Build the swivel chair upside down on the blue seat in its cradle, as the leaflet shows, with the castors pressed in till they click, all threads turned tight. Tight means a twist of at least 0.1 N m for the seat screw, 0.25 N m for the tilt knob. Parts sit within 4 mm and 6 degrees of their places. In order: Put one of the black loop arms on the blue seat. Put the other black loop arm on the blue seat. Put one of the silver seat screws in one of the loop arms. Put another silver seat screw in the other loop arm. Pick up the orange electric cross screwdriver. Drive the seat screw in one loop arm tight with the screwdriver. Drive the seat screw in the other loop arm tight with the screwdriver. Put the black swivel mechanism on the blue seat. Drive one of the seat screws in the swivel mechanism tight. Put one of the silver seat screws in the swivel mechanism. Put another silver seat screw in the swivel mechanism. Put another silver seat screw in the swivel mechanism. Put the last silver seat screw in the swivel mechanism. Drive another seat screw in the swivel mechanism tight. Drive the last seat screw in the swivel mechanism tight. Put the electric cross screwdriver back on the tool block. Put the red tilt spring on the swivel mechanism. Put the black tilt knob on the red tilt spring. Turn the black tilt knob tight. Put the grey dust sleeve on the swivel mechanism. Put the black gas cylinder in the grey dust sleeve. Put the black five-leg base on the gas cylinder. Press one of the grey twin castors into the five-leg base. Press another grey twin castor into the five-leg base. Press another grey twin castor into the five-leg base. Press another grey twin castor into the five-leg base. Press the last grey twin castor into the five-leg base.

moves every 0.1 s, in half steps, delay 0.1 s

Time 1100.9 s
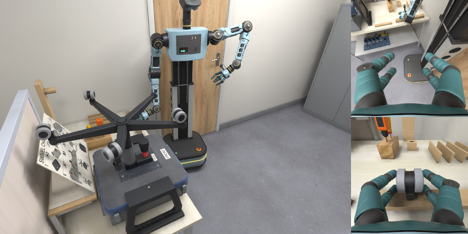C531 R407729611414530458456500590044t518470631i519531631m481531631r481470631e453641662 L582659657421560488485500599059t519538631i519463631m481463631r481537631e642561700

Rt500523493i500465487m500465487r500533487
Rt500530488i500457479m500457479r500542479
Rr500541480
Rt500528489
hold
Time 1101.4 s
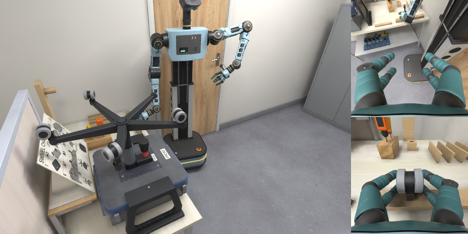C531 R407729611414530458456500590041t518472630i519529631m481529631r481472630e453641661 L582659657421560488485500599059t519538631i519463631m481463631r481537631e642561700

hold
R500492500
R500484500
R501476502
R501474502
R500472500
R500468500
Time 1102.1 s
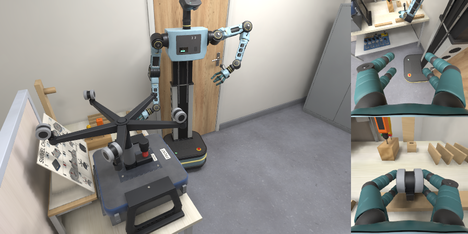C531 R407725611414530458456500590041t518472630i519529631m481529631r481472630e452640668 L582659657421560488485500599059t519538631i519463631m481463631r481537631e642561700

R500454500e483480548
R502436495500498500500
R507410483500496500500
R513390470
R521376454498494501500
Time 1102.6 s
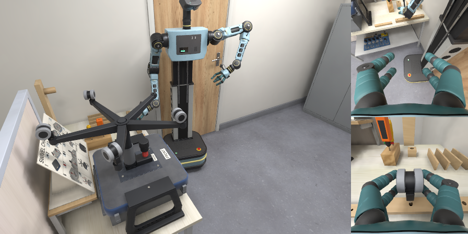C531 R408710609415531458455500589041t518472630i519529631m481529631r481472630e449634680 L582659657421560488485500599059t519538631i519463631m481463631r481537631e642561700

R526372443e494472544
R531372433499494503500
R535376426
R538378420499496503500
R541382416
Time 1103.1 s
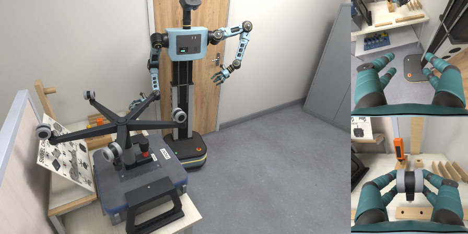C531 R414687597416531455453499588041t518472630i519529631m481529631r481472630e450631686 L582659657421560488485500599059t519538631i519463631m481463631r481537631e642561700

R542384413498496501500e511520471
R543386412498496501500
R545388411
R547392411498496501500
R548394408
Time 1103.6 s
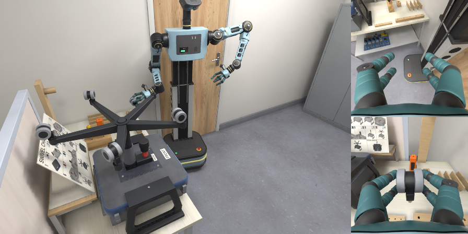C531 R424661577417531453451500587041t518472630i519529631m481529631r481472630e454636677 L582659657421560488485500599059t519538631i519463631m481463631r481537631e642561700

R549396407498496501500
R550396404
R550398404498496501500e533526386
R550400404e534518379
R552402403
